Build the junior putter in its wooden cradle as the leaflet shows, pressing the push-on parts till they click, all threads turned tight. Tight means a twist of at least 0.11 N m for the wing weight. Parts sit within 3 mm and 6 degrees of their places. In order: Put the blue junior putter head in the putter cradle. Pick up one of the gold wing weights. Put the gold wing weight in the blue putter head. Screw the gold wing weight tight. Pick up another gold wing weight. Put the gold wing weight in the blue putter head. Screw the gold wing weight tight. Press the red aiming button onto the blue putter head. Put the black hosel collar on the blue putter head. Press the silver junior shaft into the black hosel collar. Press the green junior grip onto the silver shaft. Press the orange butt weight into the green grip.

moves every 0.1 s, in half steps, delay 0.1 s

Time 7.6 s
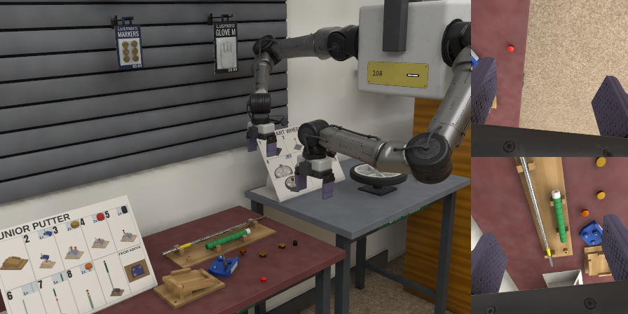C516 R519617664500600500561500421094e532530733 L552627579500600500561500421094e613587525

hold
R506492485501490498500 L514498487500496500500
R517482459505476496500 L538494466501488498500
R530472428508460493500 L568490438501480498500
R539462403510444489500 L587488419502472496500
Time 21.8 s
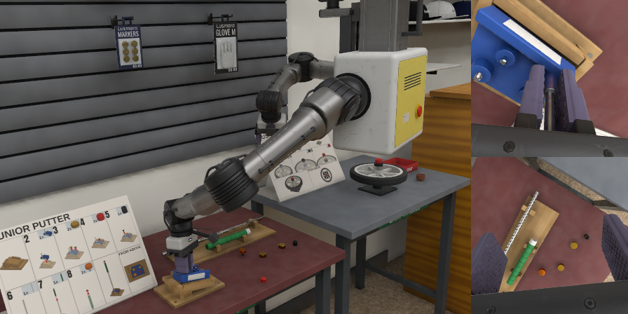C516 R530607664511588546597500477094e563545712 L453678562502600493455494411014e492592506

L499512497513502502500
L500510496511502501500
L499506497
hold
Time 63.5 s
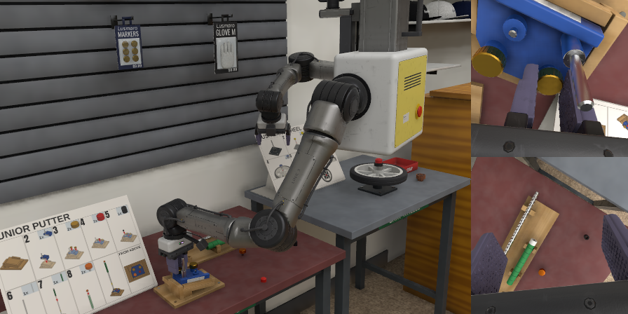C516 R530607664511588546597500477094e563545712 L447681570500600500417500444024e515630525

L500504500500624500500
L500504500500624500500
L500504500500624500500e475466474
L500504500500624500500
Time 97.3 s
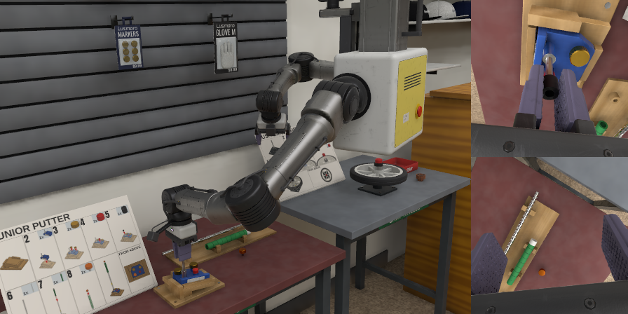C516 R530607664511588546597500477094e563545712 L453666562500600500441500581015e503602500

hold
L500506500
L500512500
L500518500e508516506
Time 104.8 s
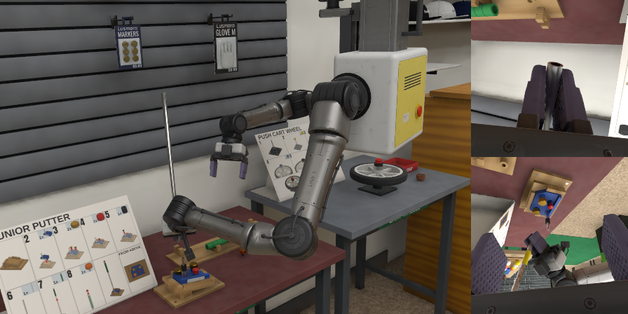C516 R487627627485590459594500466094e556580699 L448655578479562575404500473011e536634514

L509498455534464513500
L507504456530466516500e582530533
L508510459526468515500
L505520469520476513500
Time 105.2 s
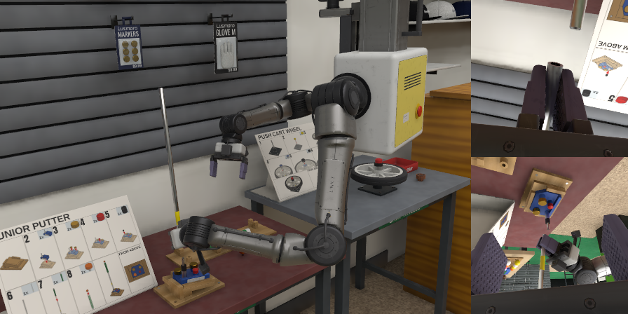C516 R487627627485590459594500466094e556580699 L450655568454540579414500449011e554640519

L504524479514484507500
L500516491
L499506497
hold
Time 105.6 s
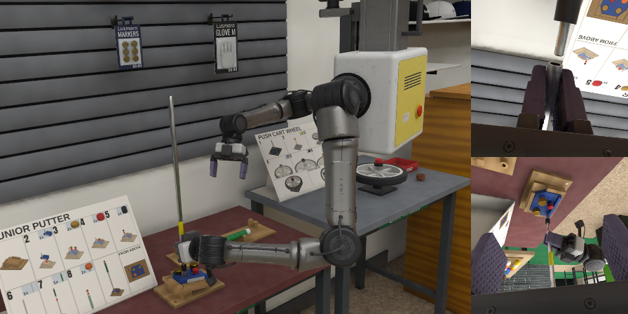C516 R487627627485590459594500466094e556580699 L451659564444531577419500441011e558642523

hold
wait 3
L500502500
L500506500
L500508500
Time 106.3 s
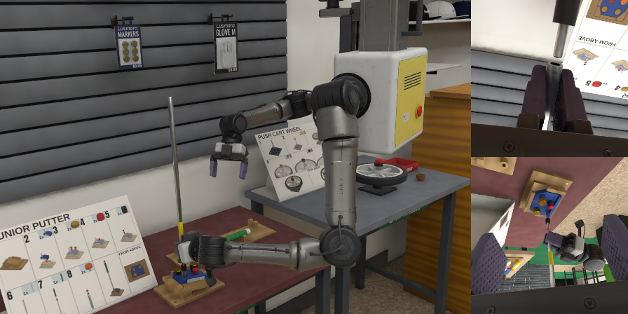C516 R487627627485590459594500466094e556580699 L451659564444531577419500441011e558642523

L500506500
L500506500
L500506500
hold
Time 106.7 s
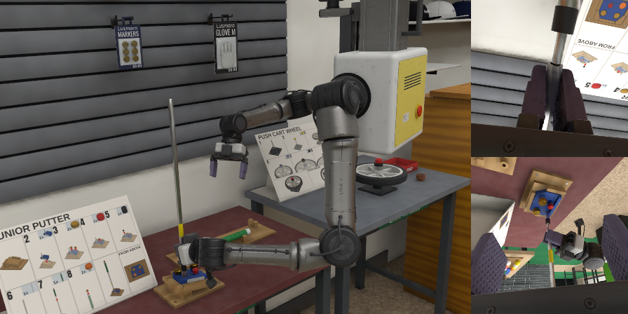C516 R487627627485590459594500466094e556580699 L451661564444531577419500441011e558642524

hold
hold
L500504500
L500510500
L500516500
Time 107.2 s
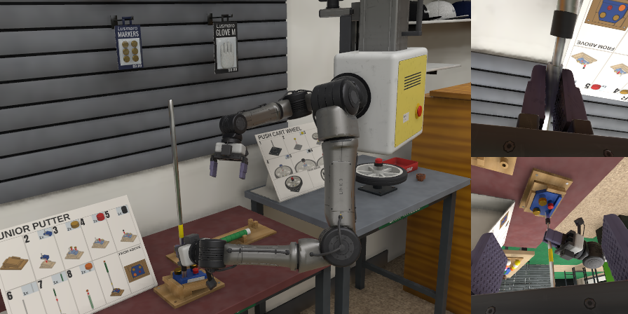C516 R487627627485590459594500466094e556580699 L451662564444531577419500441011e558642524

L500518500
L500516500
L500514500
L500512500
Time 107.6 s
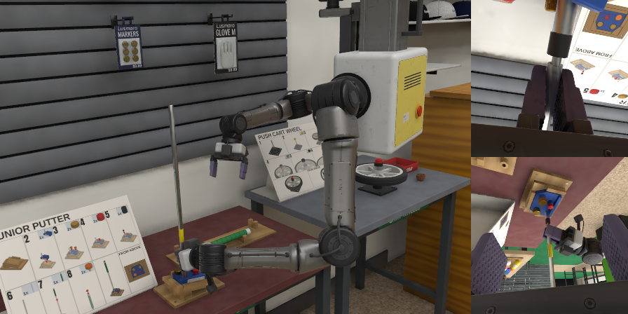C516 R487627627485590459594500466094e556580699 L451665564444531577419500441011e558643525

L500512500
L500512500
L500514500
hold
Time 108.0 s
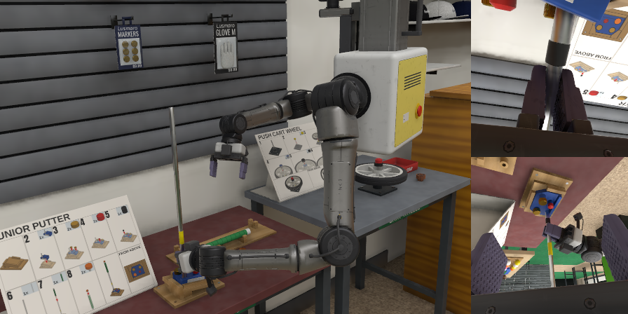C516 R487627627485590459594500466094e556580699 L451666564444530577419501441011e558643526

L500512500
hold
hold
R501468498 L501508498500496500500
R502432496498502499500 L501502498500494500500
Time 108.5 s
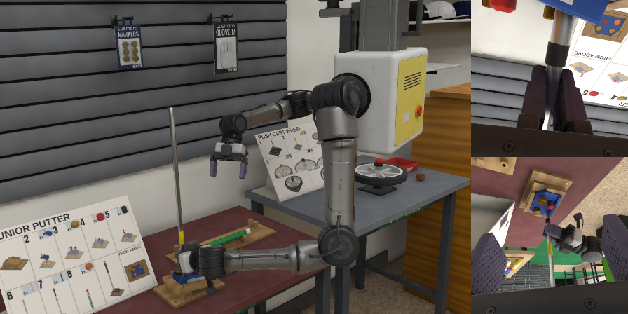C516 R487625627485590459594500466094e556579699 L451666564444530577419500441011e558643526

R504396488496506500500
R508378480495510502500e492434512 L501502498500498500519
R511366465491514504500e493430510
R516368456488520505500e490432502 L505502496
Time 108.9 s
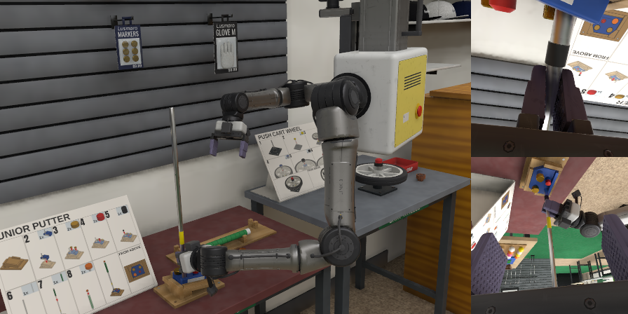C516 R488600623480588456592500460094e555567701 L451666564442530576420500439011e559643526

R519374445487524504500 L517502475
R524378436485528508500 L534500461
R528386424483532511500 L551500470498500499500
R531392417482536513500 L564500497495504497500
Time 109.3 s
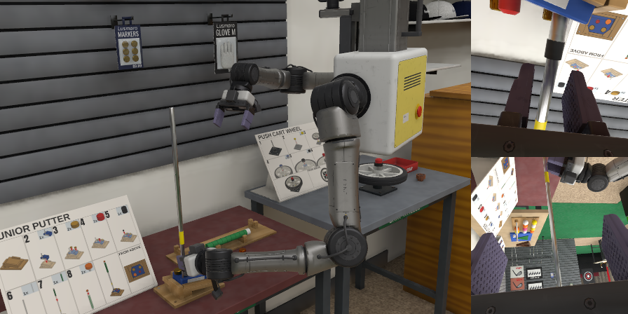C516 R493574609466581453581500442094e552554699 L457667558442531575421500439030e565642523

R532402411481540515500 L582504538485518490500
R534412403481546519500 L593504573472534484500e534482468
R538432396479548523500 L584504599457550478500e486482461
R539458398481548524500 L567506615445562476512e426488464
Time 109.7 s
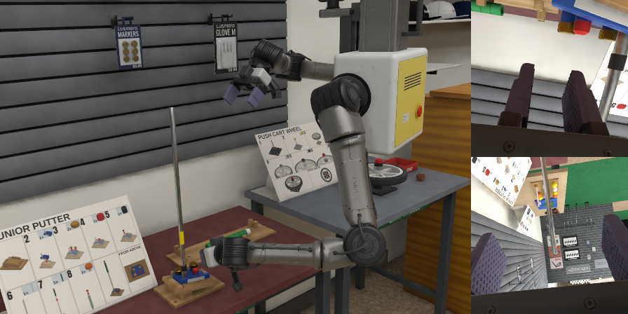C516 R501556589441568458558500419094e547540687 L475668572464551578409499458030e571639517

R526496423486536518500 L543508619433570481500e371494483
R514526455492522512500 L524510616427574489500e334498516
R506526483497510505500 L506512611424574499500e321494552
L493512606423574510500e325488588
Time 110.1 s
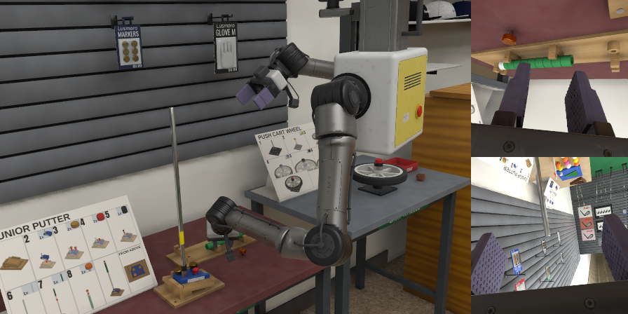C516 R505558578427559466542500409094e543538675 L482670596504587549400499510042e541638520

R502502501500500500500 L477512598425574520500e343482613
L465516594429574529500e370476627
L453526588435574539500e398472625
R500500500 L446534578444570543500
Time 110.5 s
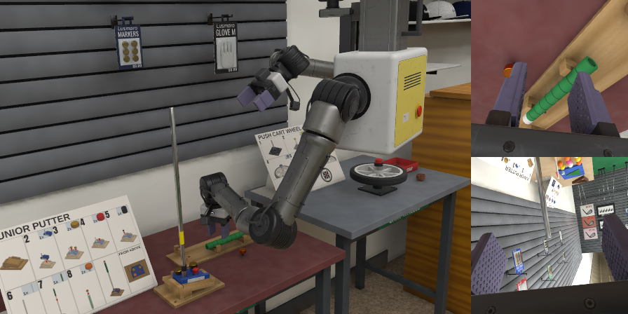C516 R505558578427559466542500409094e543538675 L475674617496600497421499561042e512634545

L449542548462550534500
L460544517480530521500
L479530498493514510500
L495512497
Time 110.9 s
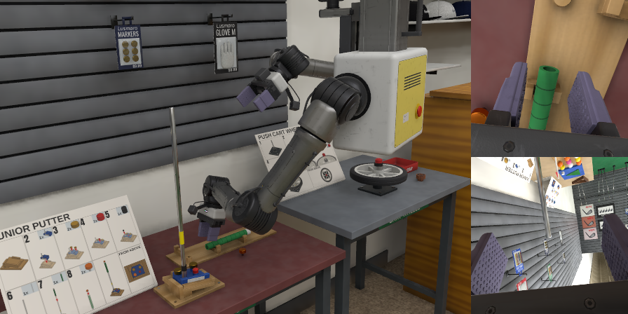C516 R505558578427559466542500409094e543538675 L466682623476595481439501579042e506630555

L500502500502500501500
L502502501
hold
hold
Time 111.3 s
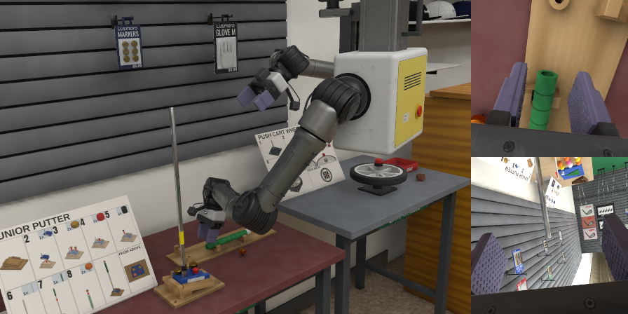C516 R505558578427559466542500409094e543538675 L466682623475595481439500579042e506630555

hold
L500520500
L498540499
L501546498
L501540498500500500476
